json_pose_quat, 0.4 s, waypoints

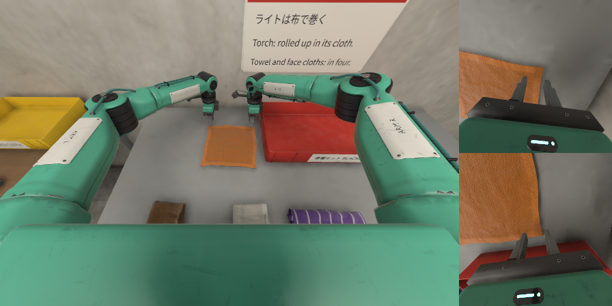R 725 -114 55, -8 0 -100, 100 -5 -8, 35. L 732 97 56, -7 0 -100, 100 -5 -7, 36. Base. Head 0 55. Camera 130 0 626, 57 0 -82, 0 -100 0
{"right": {"position": [0.725, -0.114, 0.055], "rotation": [0.029, -0.725, -0.687, 0.027], "gripper": 0.035}, "left": {"position": [0.732, 0.097, 0.056], "rotation": [0.026, -0.723, -0.690, 0.024], "gripper": 0.036}, "base": [0.000, 0.000, 0.000], "head": [0.000, 0.960]}

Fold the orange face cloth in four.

{"right": {"position": [0.726, -0.114, 0.015], "rotation": [0.032, -0.725, -0.687, 0.031]}, "left": {"position": [0.735, 0.095, 0.016], "rotation": [0.029, -0.723, -0.690, 0.028]}}
